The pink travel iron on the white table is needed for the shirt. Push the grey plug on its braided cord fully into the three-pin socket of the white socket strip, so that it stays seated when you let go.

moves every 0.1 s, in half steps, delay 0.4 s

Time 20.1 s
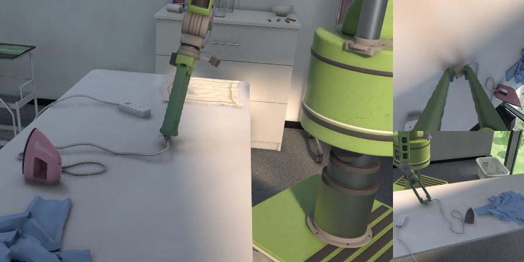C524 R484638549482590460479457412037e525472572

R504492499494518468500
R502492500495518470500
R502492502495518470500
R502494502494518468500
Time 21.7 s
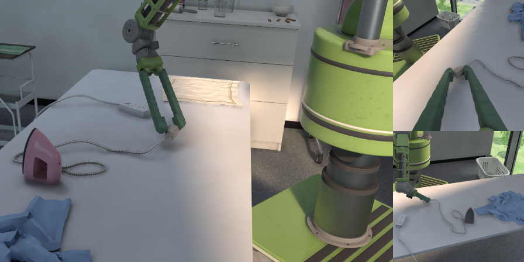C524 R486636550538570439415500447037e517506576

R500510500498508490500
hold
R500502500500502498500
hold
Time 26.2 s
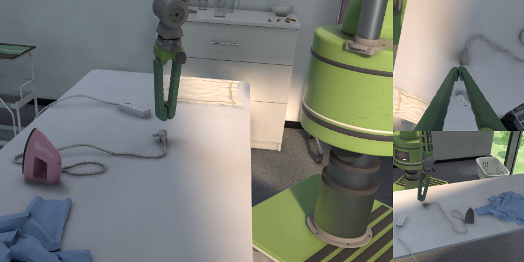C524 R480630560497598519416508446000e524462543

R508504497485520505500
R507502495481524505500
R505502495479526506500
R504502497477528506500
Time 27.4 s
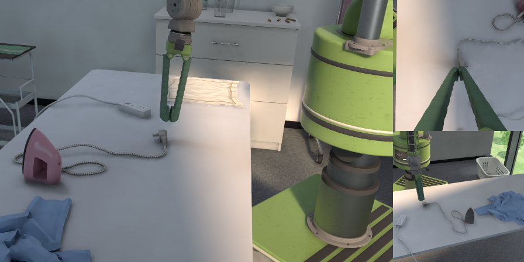C524 R483632558489599488402488487003e527460559

R502502498475530507500
R501500496477528508500
R503500495477528508500
R502502498477530506500
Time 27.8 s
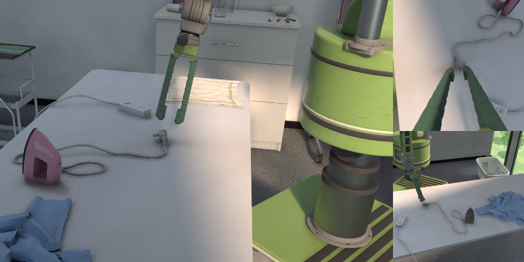C524 R484632557480594474402482512036e529462568

R502502500477530506500
R502500498477528508500
R504502497477528508500
R504502497475530507500
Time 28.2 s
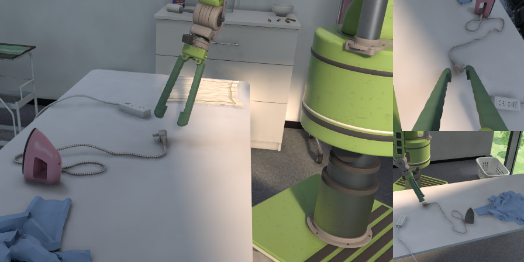C524 R484632557468587464409482537052e530465577

R502502498475530507500
R502500498477528506500
R504502497477528506500
R502502498477530508500
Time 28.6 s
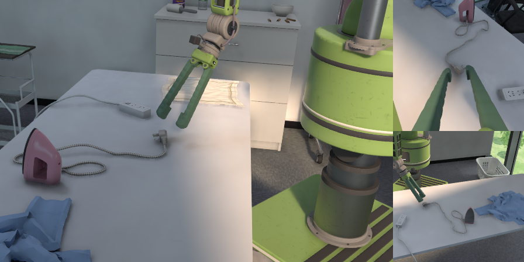C524 R485632556455578458420485559052e531471585

R502502500477530508500
R504502497477528506500
R504502497477528506500
R502502500477530508500
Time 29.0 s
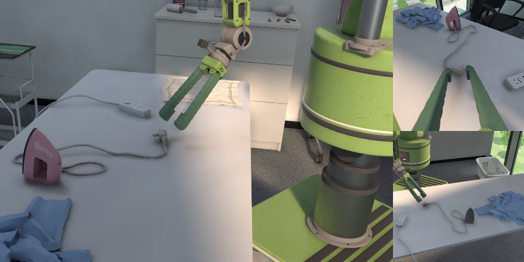C524 R485633556443569456434493575052e532479593

R502502500477530508500
R502502500477528508500
R502502500477528506500
R502502498477530506500
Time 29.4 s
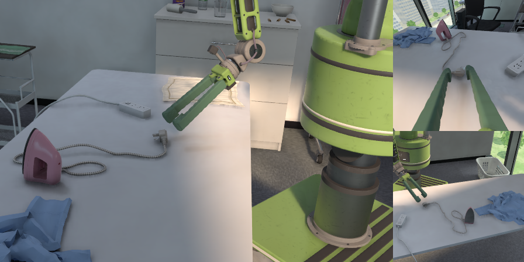C524 R486633556429557460455507589052e532489598

R502504498477530508500
R502504500477530508500
R500504500479526508500
R500504498483522505500
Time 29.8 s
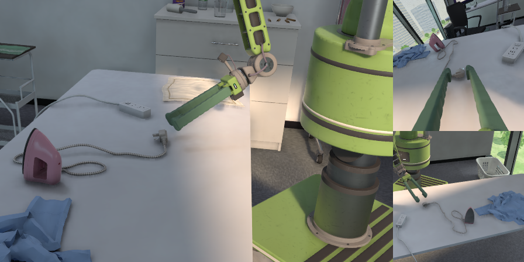C524 R486633556419548466472519594052e531501600

R498506500489518504500
R498506500492512503500
R498504500496506503500
R500502500498502500500
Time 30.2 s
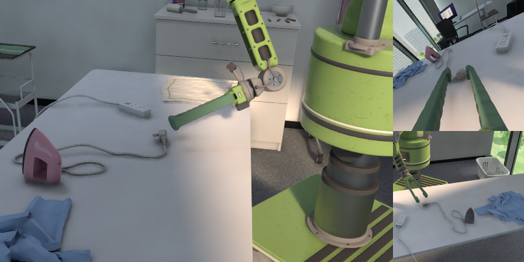C524 R487634555410538478493536593052e527514596

hold
hold
hold
R493506497
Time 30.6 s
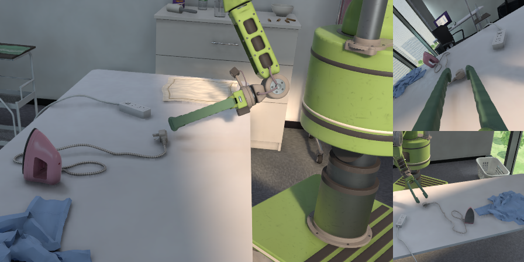C524 R486635555408535483499541591052e525520591

R487514494
R482518491
R480518491
R481514493
R483512495
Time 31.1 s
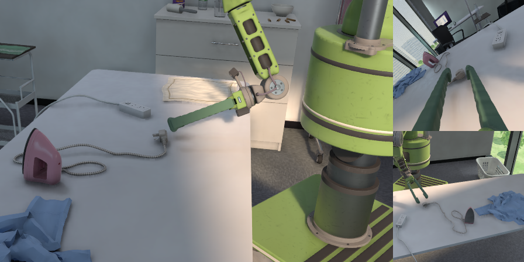C524 R485636555408535483499541591052e524520591

R487508498
R492504499500500500460
R494504503500500500460
R499504506500500500460
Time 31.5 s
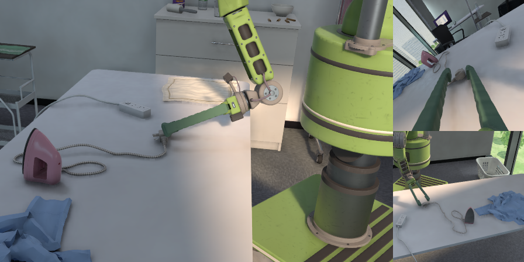C524 R481640553408535483499541591052e522523586

hold
hold
R498502502502502500460
R498500500500500500460
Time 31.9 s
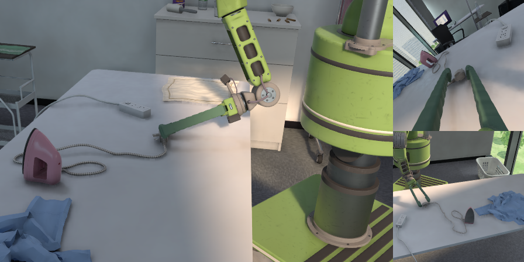C524 R479641553408535483499542591051e521523584

R500500498500500500500
hold
hold
hold
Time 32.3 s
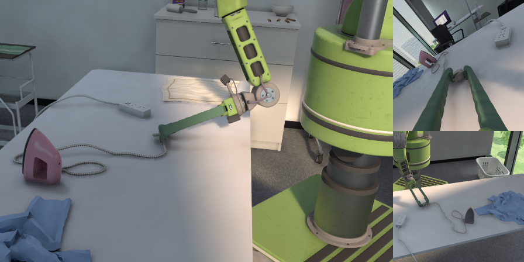C524 R479641554408535484499541591038e521523584

R500500502
R499492504500500498500
R494472511501498496500
R489460518503494491500
